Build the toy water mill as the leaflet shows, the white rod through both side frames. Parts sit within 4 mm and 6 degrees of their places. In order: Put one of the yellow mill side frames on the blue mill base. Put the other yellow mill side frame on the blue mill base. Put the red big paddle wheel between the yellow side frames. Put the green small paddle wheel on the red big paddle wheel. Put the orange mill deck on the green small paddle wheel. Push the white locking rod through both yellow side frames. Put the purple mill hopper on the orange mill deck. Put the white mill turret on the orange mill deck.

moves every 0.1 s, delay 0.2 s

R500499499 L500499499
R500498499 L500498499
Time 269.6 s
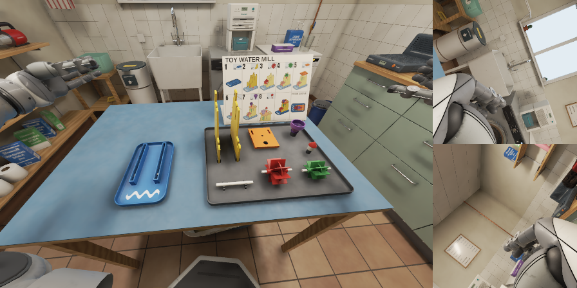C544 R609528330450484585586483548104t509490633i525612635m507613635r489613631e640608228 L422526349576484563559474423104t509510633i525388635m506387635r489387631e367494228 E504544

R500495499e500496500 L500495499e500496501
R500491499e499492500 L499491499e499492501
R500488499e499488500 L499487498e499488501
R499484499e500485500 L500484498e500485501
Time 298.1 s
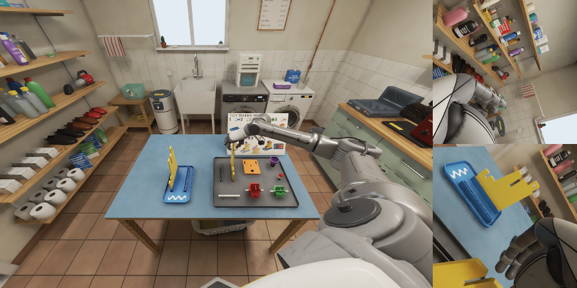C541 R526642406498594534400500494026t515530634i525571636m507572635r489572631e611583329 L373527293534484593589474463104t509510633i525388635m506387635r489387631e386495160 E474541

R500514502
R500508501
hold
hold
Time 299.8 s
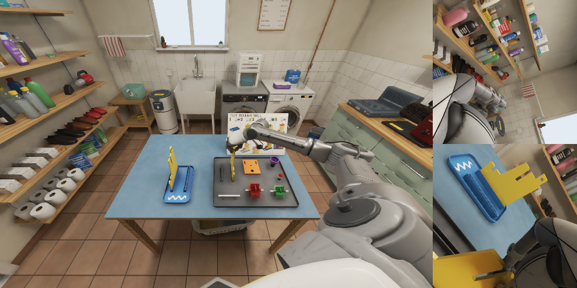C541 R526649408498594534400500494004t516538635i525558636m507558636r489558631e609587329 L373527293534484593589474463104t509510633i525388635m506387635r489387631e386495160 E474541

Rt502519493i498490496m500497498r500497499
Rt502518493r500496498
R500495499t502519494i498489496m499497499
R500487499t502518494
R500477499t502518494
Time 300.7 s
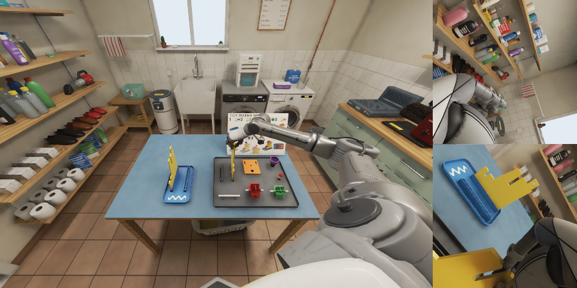C541 R526639408498594535400500494001t517540634i525557636m506557635r488555632e610584330 L373527292534484593589474463104t509510633i525388635m506387635r489387631e386495160 E474541

R459486492499500500500t501518493
R451495490498500500500t501518493e471509518
R448498489t501518494i497488495
R448498489499500501500t501518494
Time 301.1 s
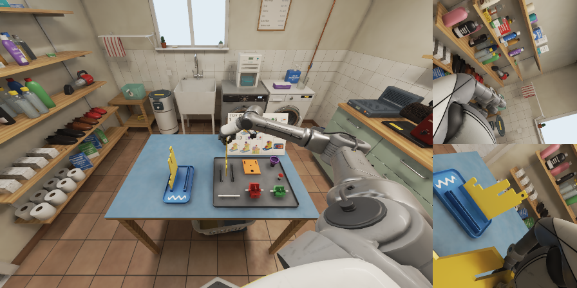C541 R513631405498594533400500494001t517540634i525557636m506557635r488555632e606582334 L373527293534484593589474463104t509510633i525388635m506387635r489387631e386495160 E474541

R449498489499500501500t501518494
R449498489499500500500t501518494
R449497489499500500500t501518494
R448498489499499501500t501518494
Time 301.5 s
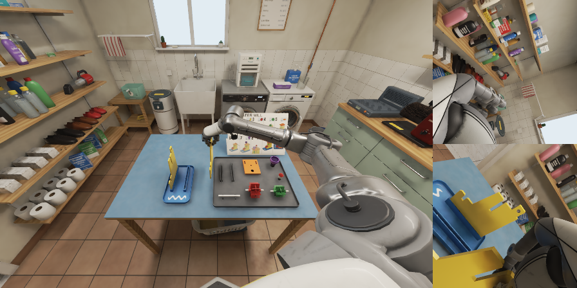C541 R491630401498595531400500494001t517540634i525557636m506557635r488555632e592586341 L373527292534484593589474463104t509510633i525388635m506387635r489387631e386495160 E474541

R449498489499499501500t501518494
R451499490499500500500t501518494
R454501490499500500500t501518494
R466506492t501518494
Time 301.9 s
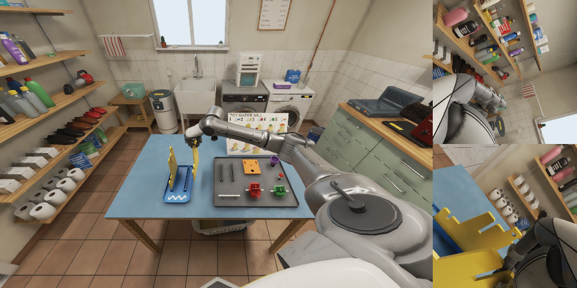C541 R469630397498596529400500493001t517540635i525557636m506557635r488554632e575590346 L373527292534484593589474463104t509510633i525388635m506387635r489387631e386495160 E474541

R483512495500500501500t501518493
R496513498t501518493
Rt501518493
Rt500518494
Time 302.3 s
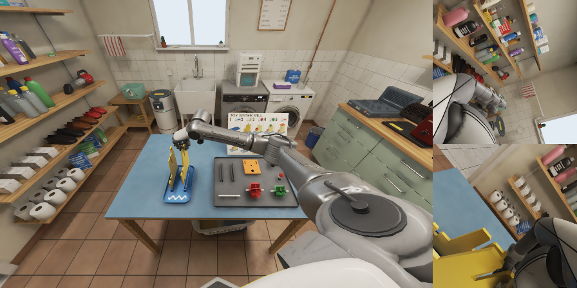C541 R457634394498596527400500494001t517540634i525557636m506557635r488554632e562593348 L373527292534484593589474463104t509510633i525388635m506387635r489387631e387495160 E474541

R502499499t500518494
Rt500518494
R501500499500499500500t500518493
R501502499499498500500t500518493
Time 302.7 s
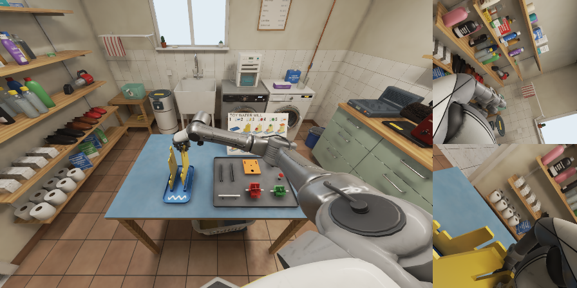C541 R457635394498596528400499494001t517540635i525557636m506557635r488554632e561594347 L373527292534484593589474463104t509510633i525388635m506387635r489387631e386495160 E474541

R500504499498497501500t500518493
R500506499498497501500t500518494
R500508499t500518494
R501511499499499500500t500518493m501498499
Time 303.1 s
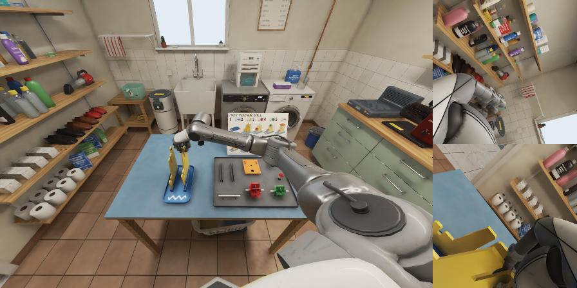C541 R456637394496597526400499490001t517540634i525557636m506557635r488554632e561594347 L373527292534484593589474463104t509510633i525388635m506387635r489387631e387495160 E474541

R501512499500499500500t500518493
R501510499t500518493
R502506500t500518493
Rt500518494
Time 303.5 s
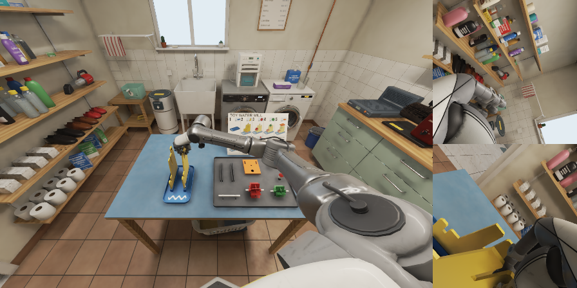C541 R456642394496597525401499489001t517540634i525557636m507557635r488554632e560596346 L373527292534484593589474463104t509510633i525388635m506387635r489387631e387495160 E474541

Rt500518494
Rt500518494
R501499499t500518493
R501499500t500518493r500496498
R501501503t499518493
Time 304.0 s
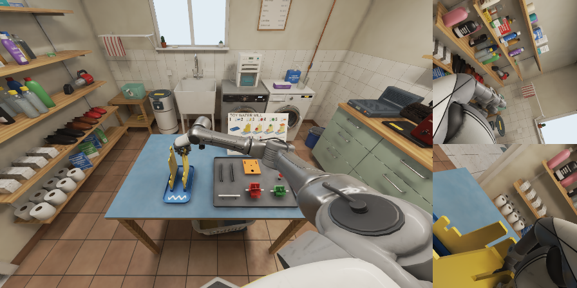C541 R456643394496597525401499489001t517540634i525557636m507557635r488554632e560597346 L373527292534484593589474463104t509510633i525388635m506387635r489387631e387495160 E474541

R501502504t499518494i498489496
R501502500502501500500t499518494
R501501496503501500500t499518494
R501501494504500500500t499518493m499499499
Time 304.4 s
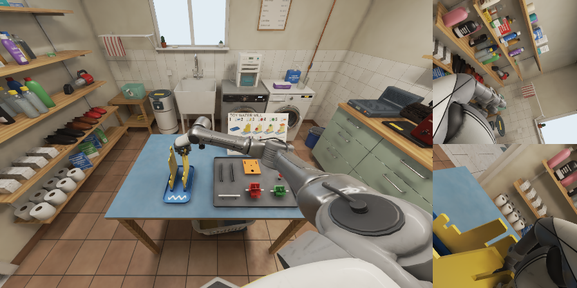C541 R456644396496597526401499489001t517540634i525557636m507557635r488554631e559597346 L373527292534484593589474463104t509510633i525388635m506387635r489387631e387495160 E474541

R502503494504500501500t499518493
R502505495503500501500t499518493
R501507496502500500500t499518493
R501508497t499518494
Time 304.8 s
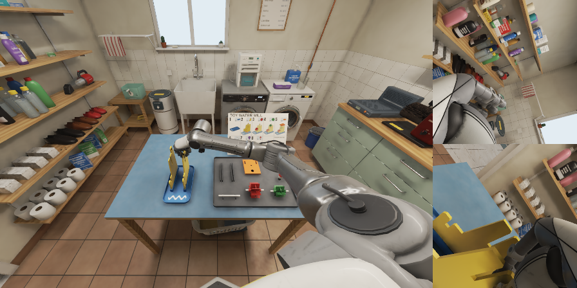C541 R456646394496595531401499490001t517540634i525557636m506557634r488554631e561599345 L373527292534484593589474463104t509510633i525388635m506387635r489387631e387495160 E474541

R501507497t499518494
Rt499518494
Rt499518494
Rt499518493
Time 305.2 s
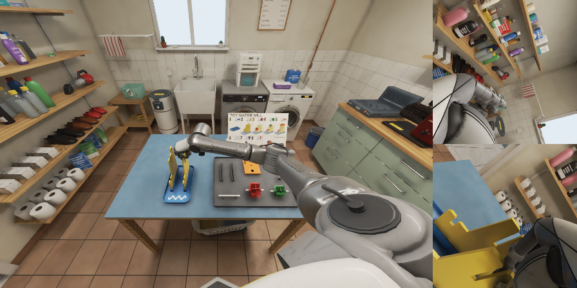C541 R456649393496595532401499489001t517540634i525557636m506557634r488554631e561601343 L373527292534484593589474463104t509510633i525388635m506387635r489387631e386495160 E474541

Rt499518493
Rt499509497i499494498m500499500r500498499
Rt500500501i500499500m500499500r500499500
Rt500499500i500501500m500501500r500501500
hold
Rt500500499i500501500m500502500r500502500
Ri500502500m500502500r500502500
Rt499496500i500505499m500505500r500505500
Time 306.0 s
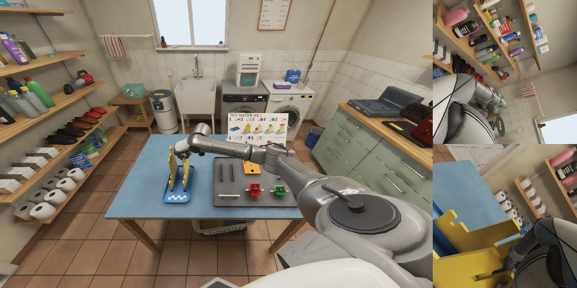C541 R456649393496595532401500489005t516537635i525559637m506558634r488555631e561601343 L373527292534484593589474463104t509510633i525388635m506387635r489387631e386495160 E474541

Rt499492500i499512499m500509501r500508499
Rt499491500i500512499m500511501r500513500
Rt499495500i500508500r501512500
Rt500499500
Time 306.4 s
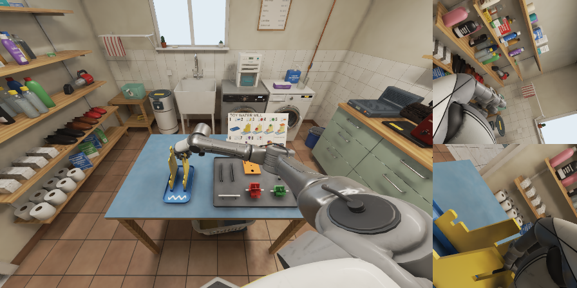C541 R456649393496595532401500489014t516534634i525564636m506563635r488560631e561601343 L373527292534484593589474463104t509510633i525388635m506387635r489387631e386495160 E474541

hold
hold
Ri500499500
hold
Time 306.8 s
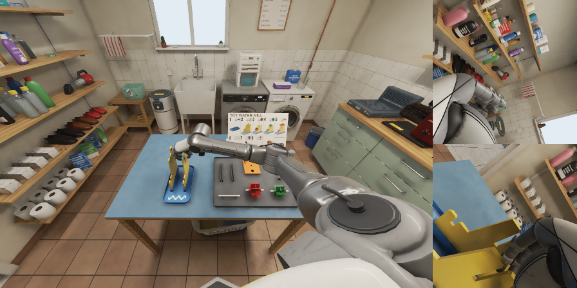C541 R456649393496595532401500489026t515529634i525572636m506571635r489572631e561601343 L373527292534484593589474463104t509510633i525388635m506387635r489387631e386495160 E474541

hold
R502490499t500498500i500503500m500503500r500503500
R502479498t499494500i500506500m500507500r500506500
R501469498t499491500i500509500m500510500r500509500
R502465497t498490500i500510500m500511500r500510500
R503461497500501500500t498489500i500511500m500510500r500511500
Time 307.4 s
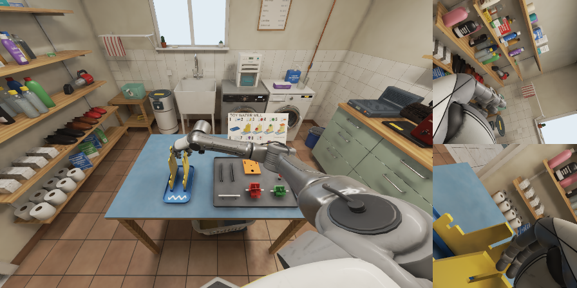C541 R456645392496595532401499489031t515527634i525574636m506574635r489575631e562600344 L373527292534484593589474463104t509510633i525388635m506387635r489387631e387495160 E474541

R506464495500503501500t498489500i500511500m500510500r500511500
R519476490500508503500t498489500i500511500m500510500r500511500
R532491485500514505500t499491500i500510500m500510500r500509500
R540504483500517506500
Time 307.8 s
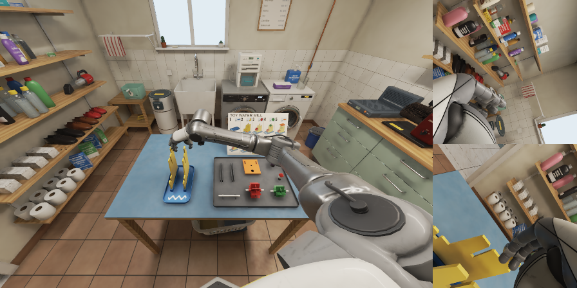C541 R458628391496595532400498493062t512512634i525590636m506590636r489591631e564594347 L373527292534484593589474463104t509510633i525388635m506387635r489387631e387495160 E474541

R542511482500519507500
R541514481500519507500
R541514481500519506500
R541514482500519506500
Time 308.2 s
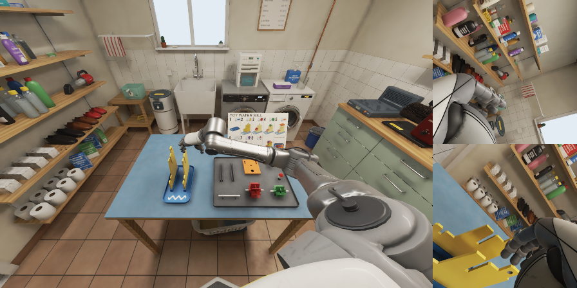C541 R473630384495594533402489518077t511505634i525598636m506598636r489598631e579602339 L373527292534484593589474463104t509510633i525388635m506387635r489387631e386495160 E474541

R541514482500519506500
R541514482500519506500
R542514481500519506500
R542514481501519506500
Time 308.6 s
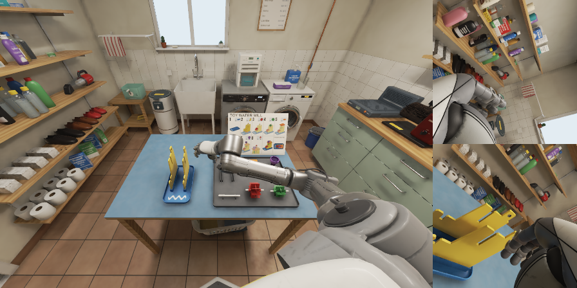C541 R490635377495594534412480544077t511505634i525598636m506598636r489598631e593614323 L373527293534484593589474463104t509510633i525388635m506387635r489387631e386495160 E474541

R541514481501519506500
R541515481500520506500
R541514481500520506500
R541514482500519505500
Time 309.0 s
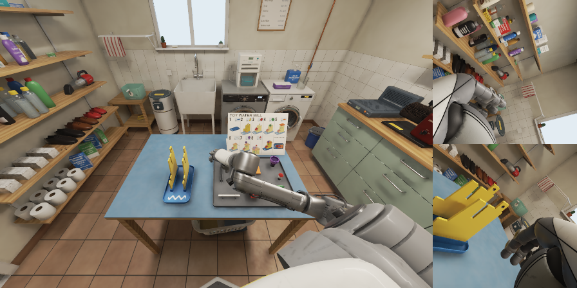C541 R507640369496593536430471565077t511505634i525598636m506598636r489598631e603624302 L373527293534484593589474463104t509510633i525388635m506387635r489387631e386495160 E474541

R541514482501519505500
R541515481501519506500
R541515481500519506500
R541514481500520506500
